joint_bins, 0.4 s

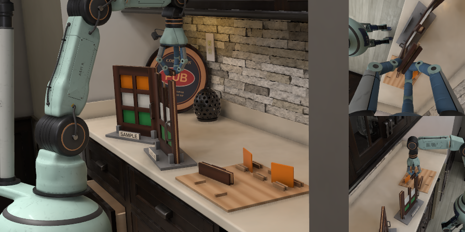R joints 6 8 78 3 89 26, 448 -32 332, -4 5 -100, 85 -52 -6, 12, tips 0 -21 147, 6 9 142, -6 8 142. Torso joints 283. Base. Camera -1045 -1320 615, 74 64 -22, 65 -76 -5

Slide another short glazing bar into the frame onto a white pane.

119 132 125 127 127 143 0 128 125 131 132 132 132 125 133 131 128 128 128 128
